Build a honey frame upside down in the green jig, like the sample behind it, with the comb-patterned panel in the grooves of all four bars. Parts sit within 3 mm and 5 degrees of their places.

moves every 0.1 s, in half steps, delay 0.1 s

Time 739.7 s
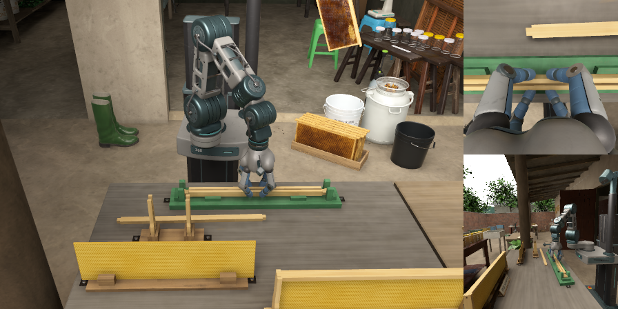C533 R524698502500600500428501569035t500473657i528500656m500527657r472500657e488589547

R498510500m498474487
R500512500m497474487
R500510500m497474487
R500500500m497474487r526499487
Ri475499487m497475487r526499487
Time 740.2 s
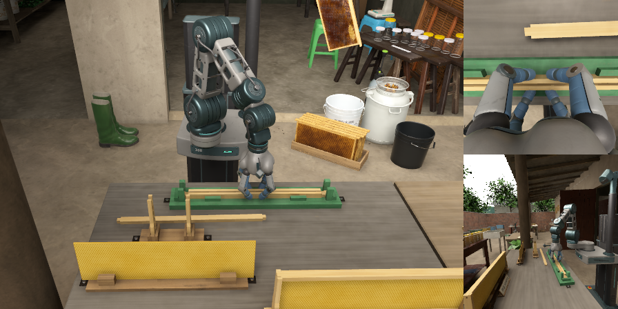C533 R523700502501600499428501569035t500473657i528500656m500527657r472500657e489589546

Ri475499487m497475487r526499487
Ri475499487m497475487r526499487
Ri475499487m497475487r526499487
Ri475499487m497475487r526499487
Rt500514495i479499490m498478490r523499490
Rt500506498i491500497m499491497r510500497
Rt500499500i501500500m500501500r499500500
Rt500497500i503500500m500503500r497500500
Rt500496500i504500500m500504500r496500500
Rt500493500i507500500m500507500r493500500
Rt500492500i508500500m500507500r493500500
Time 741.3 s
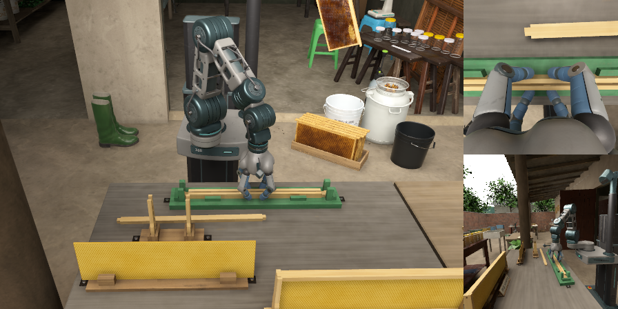C533 R523700502501600500428501569044t500469657i532500657m500531657r468500657e488589546

Rt500496500i504500500m500504500r496500500
Rt500504500i498500500m500497500r503500500
R500492502t500510500i490500500m500491500r510500500
R498482500t500503499i495500499m500495499r506500499
R488466494498496500500t500502500i499500500m500499500r502500500
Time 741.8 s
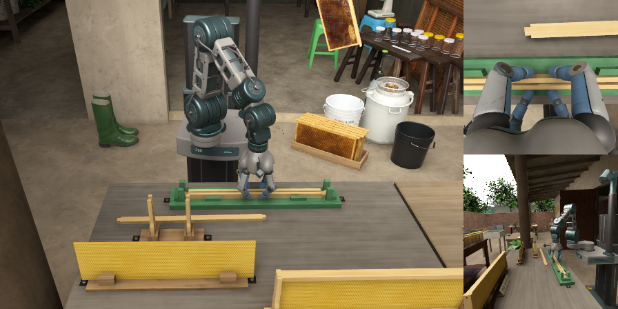C533 R523699502500600500428501569042t500470657i532500657m500531657r469500657e488589547

R476454487492490500500t500502499i499500499m500498499r503500499
R453450473484476500500t500510497i488500496m500487495r513500495
R433450464476464503500t500501501i500500501m500499501r501500501
R419452458468456505500t500500502i499500502m500500502r500500502
R419454456464452507500t500499501i500500501m500501501r500500501
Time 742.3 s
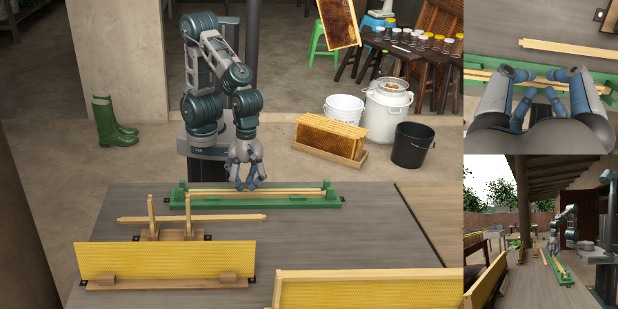C533 R512687495501599486416509553033t500474657i527500656m500525656r475500656e478588555

R421456458466450513500t500509496i487500495m500488495r513500495
R423460458468450517500t500500499i499500501m500500501r499500501
R425462458470448521500t500497501r496500502
R423462456475446523500
R421462454485444524500i503500501m500503501
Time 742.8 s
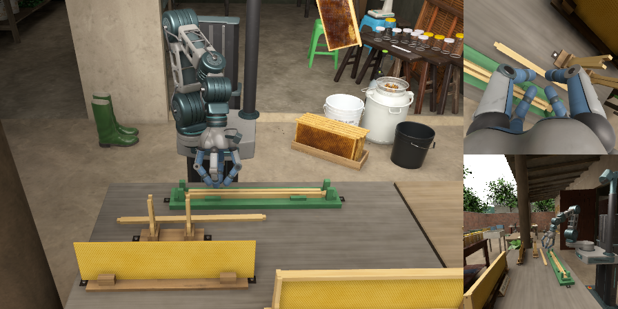C533 R492676483502591459400506507032t500474657i525500657m500525657r475500657e462589569

R419462452493444528500
R415464450497444530500r499500500
R411464448499444530500
R407464446499446528500
R407466444499450526500
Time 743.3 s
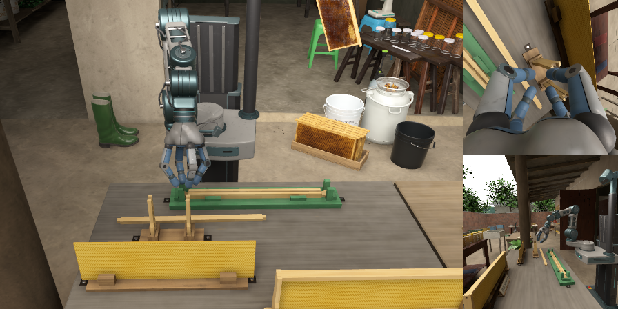C533 R470666470502589455411481458035t500473657i527500658m500527658r473500658e457588568

R419476450498460520500
R431484460498470516500
R447494469498480510500
R463502477498486506500
R480510486500492504500
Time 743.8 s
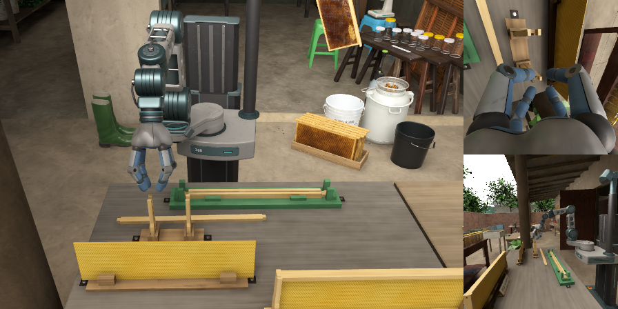C533 R452661459502589455431469435035t500473657i527500658m500527658r473500658e453588559

R490510494500496504500
R496506498
hold
hold
hold
R502510500
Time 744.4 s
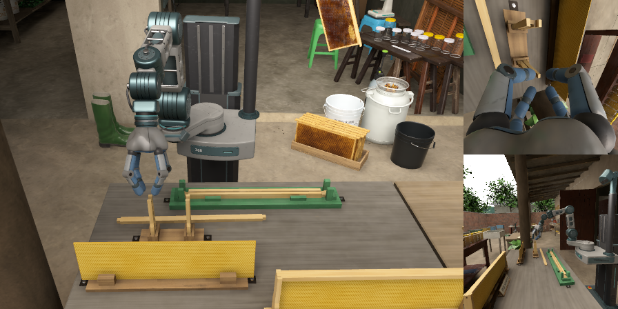C533 R450663457502589455433468433035t500473657i527500658m500527658r473500658e452588557

R500522500
R500540502
R500550502
R500550500
R500542500
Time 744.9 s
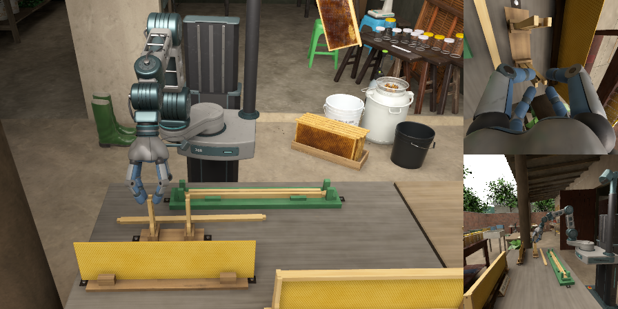C533 R450673457502589455433468433035t500473657i527500658m500527658r473500658e452589554

R500528500
R500516502500498500500
R500508500
hold
hold
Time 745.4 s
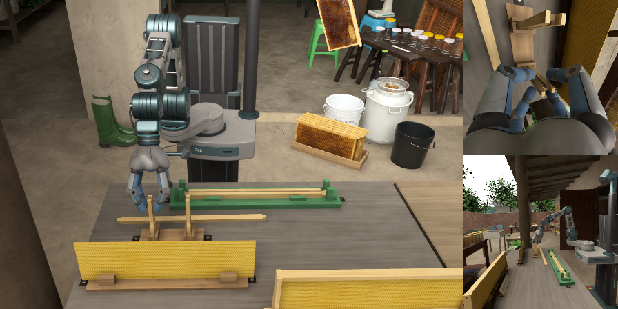C533 R450677458502589455434468432035t500473657i527500658m500527658r473500658e452589552

R500498500t500504500i495500500m500495500r505500500
hold
Rt500504500i495500500m500495500r505500500
Rt500504500i495500500m500495500r505500500
Rt500504500i495500500m500495500r505500500
Rt500504500i495500500m500495500r505500500
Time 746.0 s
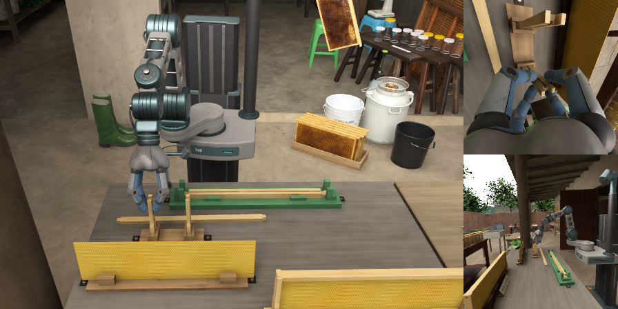C533 R450677458502589455434468432024t500478657i521500658m500521658r479500658e452589552

Rt500504500i494500500m500494500r505500500
Rt500502499i495500498m500495498r505500498
Rt500507496i487500493m500487493r513500493
Rt500512493i479500487m500479487r521500488
Rt500513492i478500486m500478486r521500487
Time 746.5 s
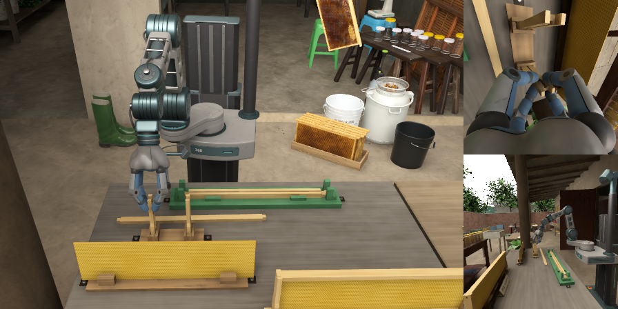C533 R450677458502589455434468432016t500482657i517500658m500517657r484500657e452589552

R500494500t500512493i479500487m500479487r520500488
R500486500t500511494
R500472500m500480488
R500464500
R500462502
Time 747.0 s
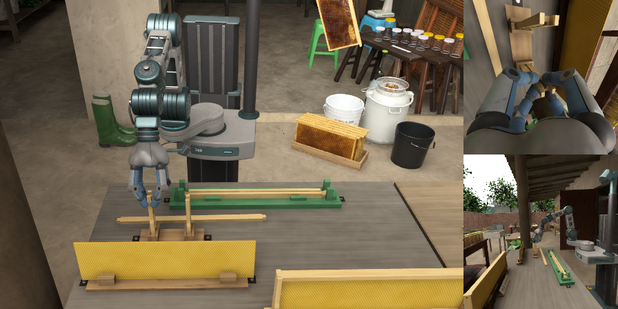C533 R450672458502589455434468432014t500483656i516500657m500516657r485500657e452589554

R500466500e494498512
R500476500
R500486500
hold
hold
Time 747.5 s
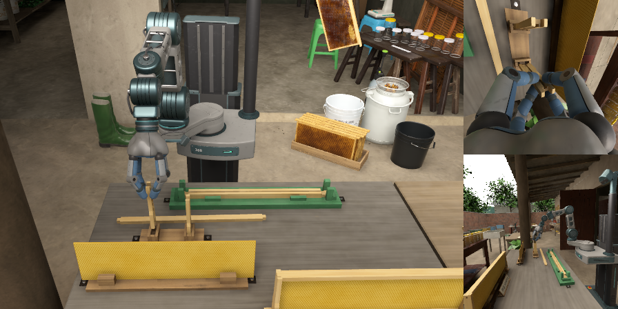C533 R450667458502589455434468432014t500483656i516500657m500516657r485500657e452588556

hold
R502496506
R508490514
R515480530
R523474545
R532466563500502502500
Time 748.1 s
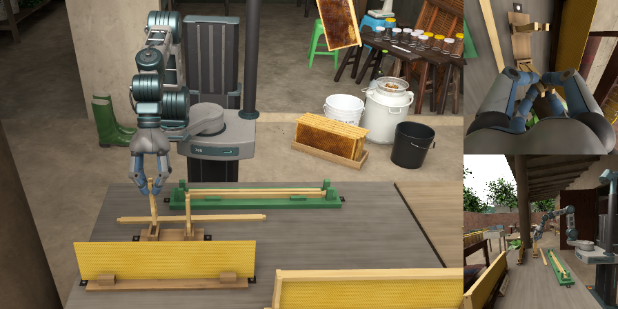C533 R451665461502589455434468432014t500483656i516500657m500516657r485500657e452588560

R538464575
R542466583
R542470587
R544480589502502500500
R544492589
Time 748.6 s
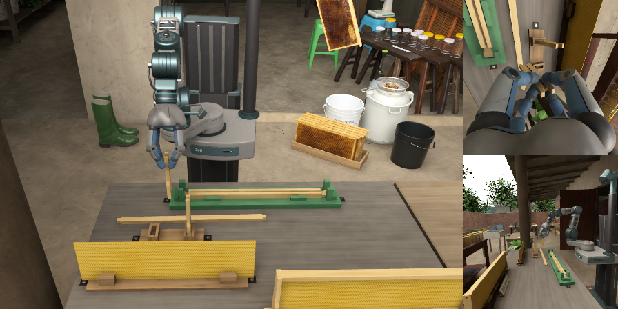C533 R460656480501589454433467433014t500483656i516500657m500516657r485500657e452590581

R540514581e457542555
R534532567
R523546545
R515552526e474514501
R506546512e462486481
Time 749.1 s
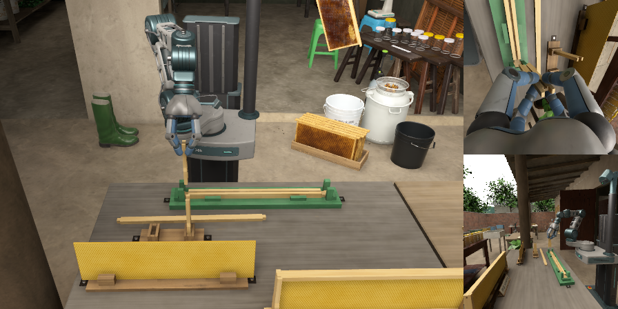C533 R470662499501589455433467434014t500483656i516500657m500516657r485500657e441601594

R502536506e461472473
R500524504500502500500e475478479
R502514502e490490490
Re496496496
hold
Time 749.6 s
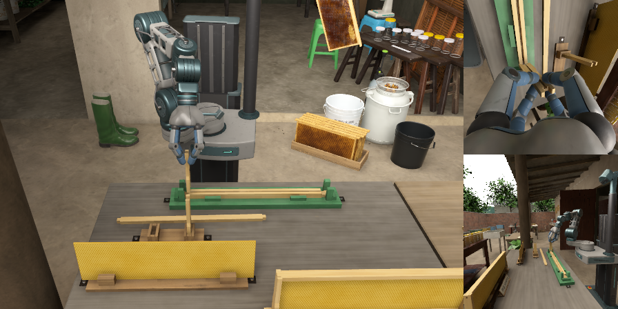C533 R471669501500589455432467434014t500483656i516500657m500516657r485500657e435597590

hold
R500500500
Rt500510495m501479487
R498502500
R496504500
R492508500e498492502
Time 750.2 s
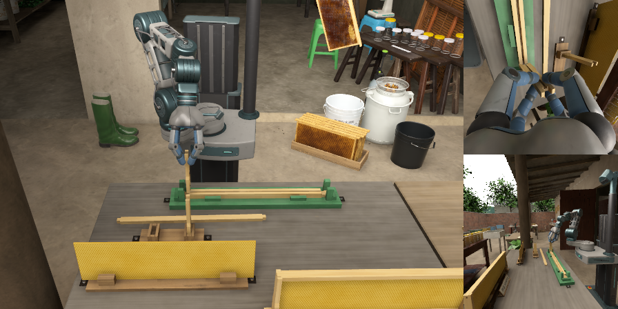C533 R470670501500589455432467434014t500483656i516500657m500516657r485500657e435596590

R492508500e496488500
R496510500e498490496
R500510500e500492496
R500512500e502494494
R500512500e500492494
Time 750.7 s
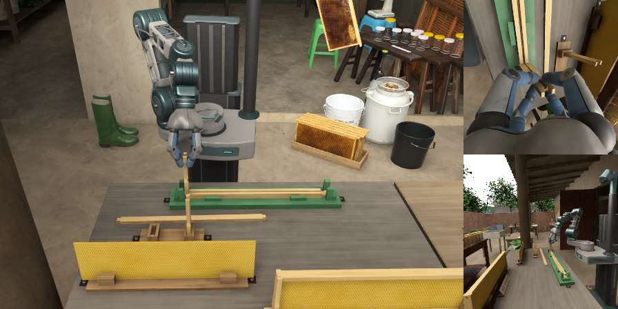C533 R469672500500589455432467434014t500483656i516500657m500516657r485500657e435594590

R500512500e500492494
R500510500e502494496
R500510500e502494496
R500512500e502494494
R500512500t500510496m501479488r520499488e502494494
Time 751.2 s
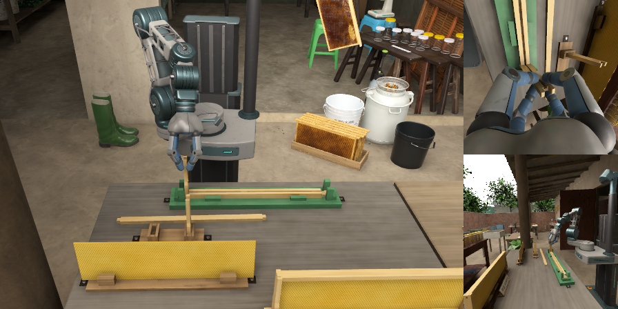C533 R469675500500589455432467434014t500483656i516500657m500516657r485500657e435592588

R500508500e502496496
Rm501479487r520499488
R500500500500500500500m501479487
Ri479499487m501479487r519499488
Rt500510495i479499487m501479488r520499488
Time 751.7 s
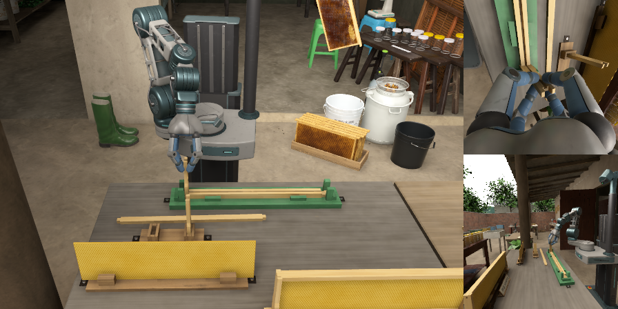C533 R469676501500589455432467434014t500483656i517500657m500516656r485500656e435592587

Ri479499488m501479488
Ri479499488m501480488r520499489
Ri479499488m501479488r520499489
Ri480499488m501480488r519499489
Rt500505498i490500495m501490495r509500495
Rt500499500i501500500m500501500r499500500
Rt500498500i502500500m500502500r498500500
Rt500496500i504500500m500504500r496500500
Rt500494500i506500500m500507500r493500500
Rt500493501i507500500m500508500r492500500
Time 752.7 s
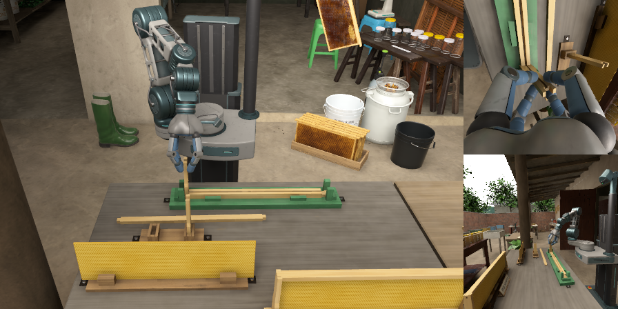C533 R469676500500589455432467434022t500479656i521500657m500520657r481500657e435592587

Rt500497501i504500500m500505500r495500500
Rt500498500i503500500m500503500r496500500
R500494500t500499500
R500484500
R500464500
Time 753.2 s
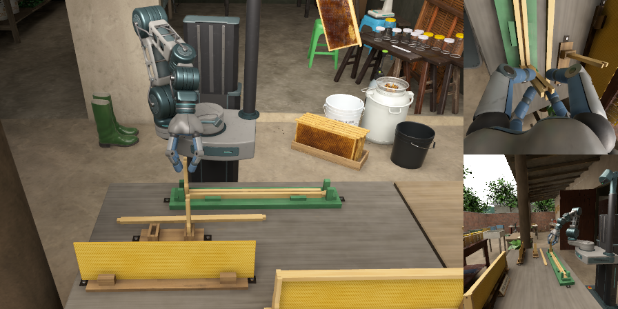C533 R469675500500589455432467434034t500473657i526500657m500526657r473500657e435592587

R500444498e488496508
R502438482500500502500e502488494
R505444458
R512460426502500504500
R514474404
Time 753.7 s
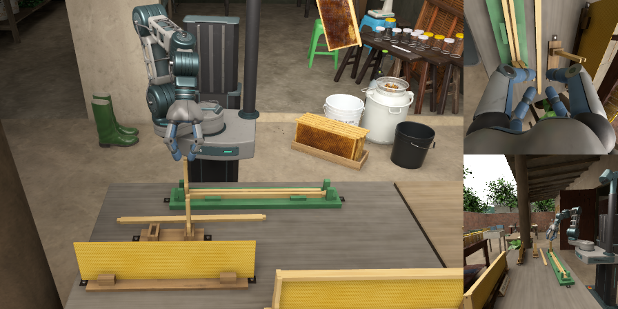C533 R470661492499589455433466434034t500473657i527500657m500526657r473500657e439589584

R513486392
R513494390
R514504398498500498500
R510510412498500496500
R508512432498500496500
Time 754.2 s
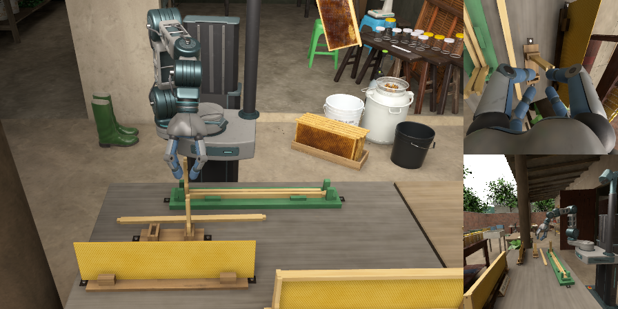C533 R474660468499590456433467434034t500473657i527500657m500526657r473500657e451588565

R507512452498498496500
R505512470
R502512484
hold
R500504498
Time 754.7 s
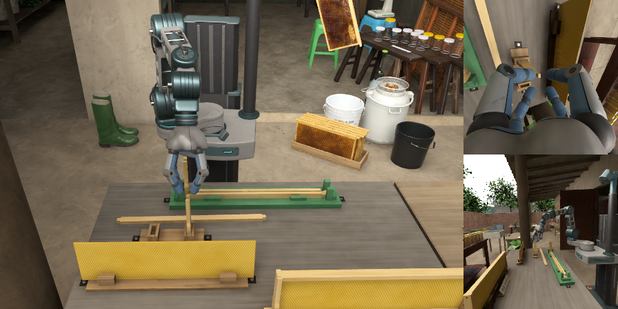C533 R475663458501590456433468433034t500473657i527500657m500526657r473500657e454589555

hold
hold
hold
R500508500
R500520500
R500538500500502500500
